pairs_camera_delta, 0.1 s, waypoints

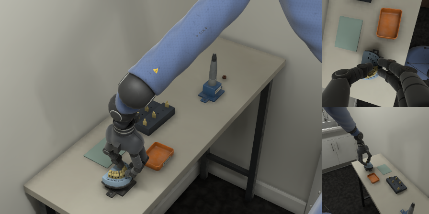R -103 172 1470, -3 65 76, 90 35 -27, 12, tips 0 -18 176, 15 15 177, -15 17 178. Base. Camera 1126, 0 -79 -62

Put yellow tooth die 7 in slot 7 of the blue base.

position x=+0 y=-3 z=-3 grip=-1 thumb thumb_x=+0 thumb_y=+1 thumb_z=+0 index index_x=+0 index_y=+0 index_z=+0 middle middle_x=+0 middle_y=+1 middle_z=+0 | base forward=+0 left=+0 turn_left=+0.0
